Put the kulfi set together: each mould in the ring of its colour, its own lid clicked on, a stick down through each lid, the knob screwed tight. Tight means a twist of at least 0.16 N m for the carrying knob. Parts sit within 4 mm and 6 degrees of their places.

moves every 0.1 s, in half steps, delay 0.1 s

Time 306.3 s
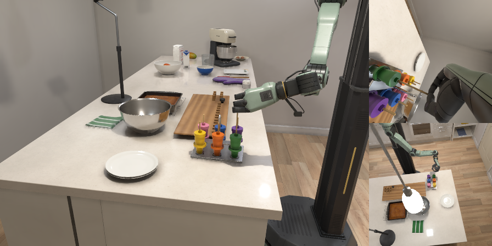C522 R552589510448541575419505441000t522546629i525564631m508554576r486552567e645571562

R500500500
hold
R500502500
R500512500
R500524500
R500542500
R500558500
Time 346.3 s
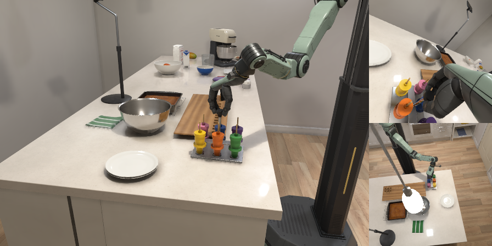C522 R539597523499600500437500578024t519533648i531577650m508576649r486551567e621559562

Rt504508498i499495499m500499500
R496498498500498500500t501503500i500498500
R496498498500496500500t500499500i500501500m500501500
R496500498500494500500
R498500498i500502500m500501500
R500500500502496498500t501500500i500502500m500501500
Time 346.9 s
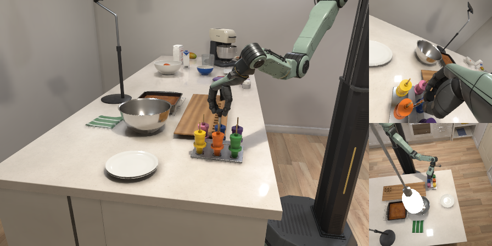C522 R538597523499600499435500576027t518531649i531578650m508577649r486551567e621559562

R500500500500492498500t501498500i500503500m500503500
R500500500500466500500t501495500i500506500m500506500r500499503
R500500502500438500500m500506501r500497507
R502500504500424500500t500498500r500498509
R502500502500422500500r500498507
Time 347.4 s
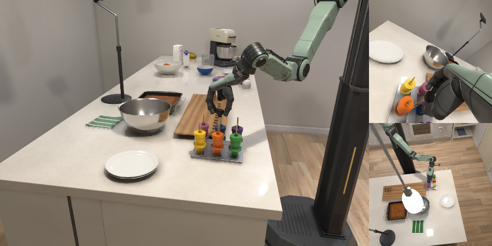C522 R538597523500600500414500551038t519527649i531584650m508584650r486549572e626567570

R500500500500422502500m500501500r500500505
R500500500500422500500r500500503
R500502500498422500500r500500502
R500502500498424500500
R500500502498426500500r500500501
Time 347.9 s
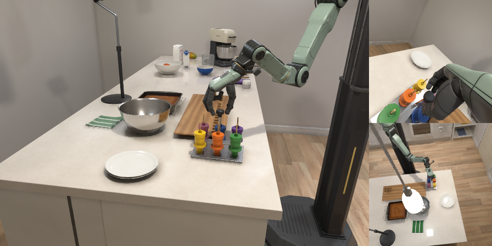C522 R538597523500600500402500479039t519527649i531585650m508585650r486548579e629575582

R500500502498426500500
R500500500498426500500
R500500498500426498500
R498500500500426498500
R500500500498426498500
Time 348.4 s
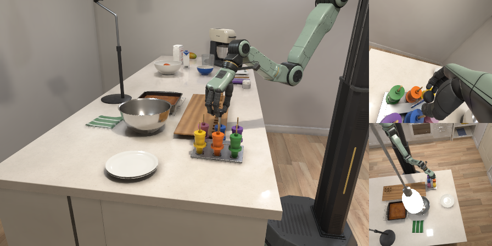C522 R538597523499600501439500421039t519527649i531585650m508585650r486548580e622572587

R500500500498426498500
R500498502500424498500t500503500i500497500m500497500
R500498500500422498500t500506500i500494500m500495500
R498500500500422498500m500495500
R500500500500428498500t500505500i500494500m500495500
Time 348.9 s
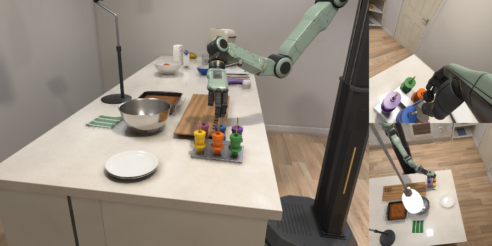C522 R538597523499600500507500400031t519531649i531581650m508581650r486548580e606560585

R500498500500434498500t500505500i500494500m500495500
R500498500500438498500t500500499i500499500m500495500
R500496500500454500500t500499500m500495500
R500498500500476500500t500505499i499496499m500499499
R500498502500504500500t500510498i499493498m500498498r500500497
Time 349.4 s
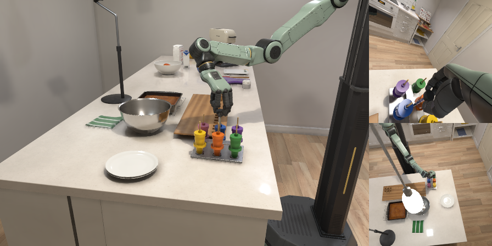C522 R538597522499600499558500419026t520532649i531578650m508576650r486548580e595545580

R502498502500534500500r500500496
R502498502500554500500
R500498502500560500500t502508498m500497499r500500497
R500498500500568500500t503509498i499494499r500500497
R500498500500576500500t503510498i499493499m500496499r500500497
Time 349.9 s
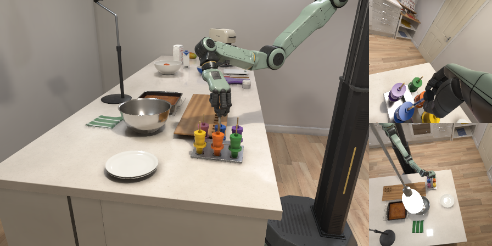C522 R538597523500600500521500402024t518534648i531577650m508577650r486548575e606560585

R502498500498578500500t503511498r500501497
R502498500498578500500r500501497
R502498498500576500500i498493498r500501497
R502500498500576500500r500501497
R500500498500576502500
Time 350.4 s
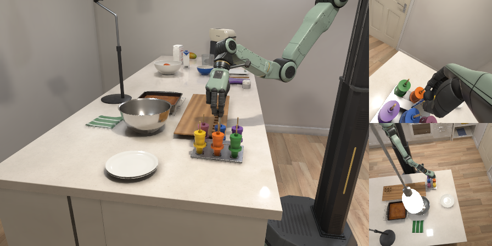C522 R538597523500600499443500418024t518533649i531576651m508576650r486550569e622572588

R500498498502574502500
R500498498502574500500t504512497r500502499
R500500498500574500500
R500498498502574502500
R500498498502574500500
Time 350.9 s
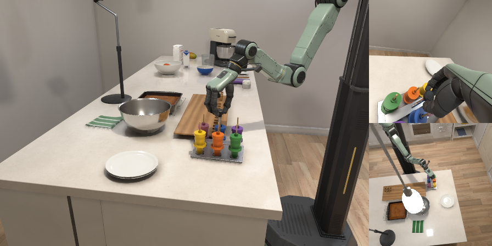C522 R538597523500600499405500468024t519533649i531576651m508576650r486552568e630575582

R498498496502574500500
R498498496502576500500
R498498498502580500500
R498498496502582500500
R498498496502582500500
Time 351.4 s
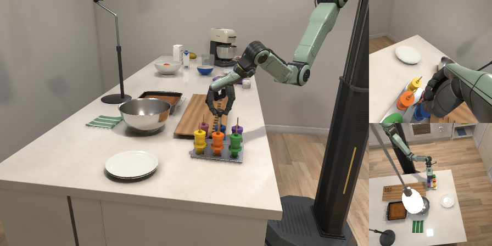C522 R538597523499600498408500540024t518533649i531576650m508575650r486552568e626567570

R498498498502578498500
R498498498502552498500
R498498498504520500500
R498496498502504500500t506512497
hold
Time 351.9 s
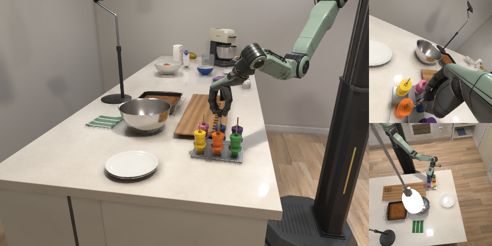C522 R539597523499600500437499578024t518533649i531576650m508576650r486552568e621559562

Rt505510498i500495499
R496498498502498498500t502504499i500498499m500499499
R496498498500496498500t499500500i499500500m500501500
R496498498500494498500t499500500i499501500
Rt500499500i500501500m500501500
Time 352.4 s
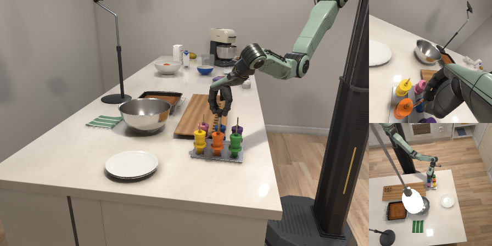C522 R538597523499600499436500577026t518531649i530577651m508577650r486552568e621559562

R500500500500496500500i500501500m500501500
R500500500500494500500t501499500i500503500m500503500
R502500500502470500500t501495500i500507500m500507500r500499502
R502500500502440500500t502494500i500508500m500509500r500497507
R502502502500424500500t501496500m500505500r500497508
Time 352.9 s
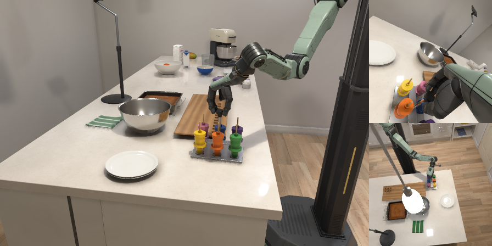C522 R538597522500600500423500564035t518528649i530582650m508582650r486551569e624564566

R500500504500420500500t501500500i500502500r500498508
R500500502500420500500r500499505
R500502500498422500500r500500503
R500502500498424500500t500501500r500500502
R500500502500424500500
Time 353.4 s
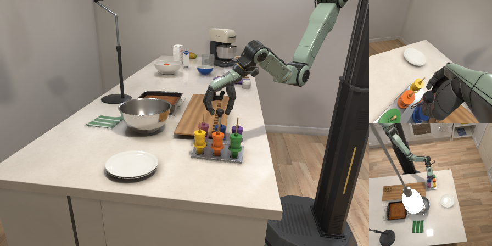C522 R538597523500600500400500495040t519526649i530586651m508586650r486548579e630574580

R500500502500426500500
R500500500498426498500
R500500500498426498500
R500500500498428498500
R500502500498428498500
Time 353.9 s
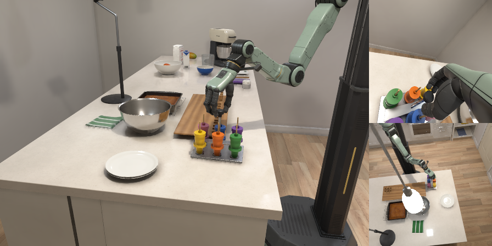C522 R538597523499600500428500431040t519527649i530586651m508586650r486548580e624574587

R500502500500426498500
R498500500500424500500
R498500502498422498500t500503500i500495499m500498500
R500500502500422498500t500506500i500493499m500495500
R500498500500422498500
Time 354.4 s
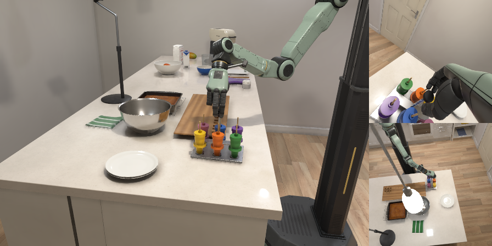C522 R538597523499600500491500400036t519528649i530583650m508584650r486548580e610564586

R502498500500426498500t500505500i500496500m500495500
R500498500500434498500t500505500i500496500m500495500
R500498500500440498500t500500499i500496500m500495500
R500498500500452498500i500501500m500495500
R500498500500474500500t500504499i500499499m500500499
